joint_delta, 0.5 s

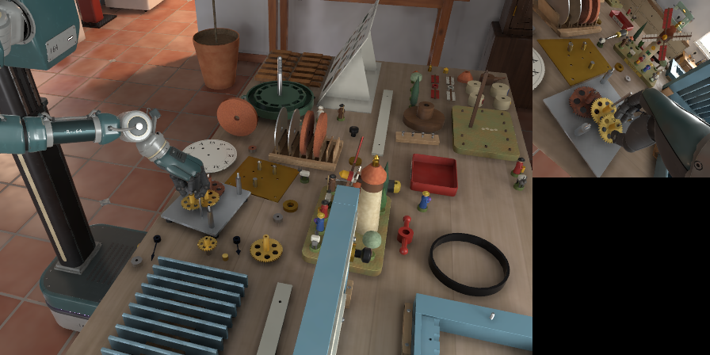R joints 67 63 -87 107 46 -48 49, 549 -220 884, 0 0 -100, 98 19 -1, 20, tips 15 29 124, 24 64 125, 6 64 125, -10 40 66, -21 39 60. Torso joints 732. Base. Camera 968 -1024 1622, -21 76 -62, 97 25 -2

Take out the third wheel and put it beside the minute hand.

R489496499493490510505483t500508500i500489500m500490500r500500500l500500500 B500500500
